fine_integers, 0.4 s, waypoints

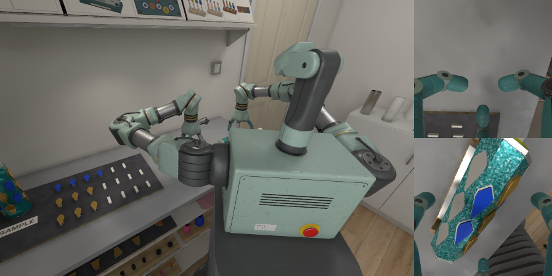R 575 22 118, -5 -4 -100, -77 -64 7, 138, tips 0 -77 146, 66 39 147, -66 39 146. L 410 272 125, 1 -1 -100, -35 -94 1, 43, tips 0 30 132, 25 -14 132, -25 -15 132. Base. Camera -335 196 659, 84 0 -54, 3 -100 5
57454,2160,11787,27887,-13082,-392,13792,0,-7693,14643,6642,3894,14683,-6635,3898,14643,41001,27187,12516,30851,-5582,113,4274,0,2982,13228,2542,-1447,13227,-2513,-1454,13228,0,0,0

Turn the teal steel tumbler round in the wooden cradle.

57216,2269,11721,27870,-13088,-416,13787,0,-7686,14646,6698,3955,14698,-6646,3895,14636,35300,34181,12026,31307,-2783,-1,4260,0,2975,13228,2555,-1445,13219,-2522,-1460,13220,25,3,-1
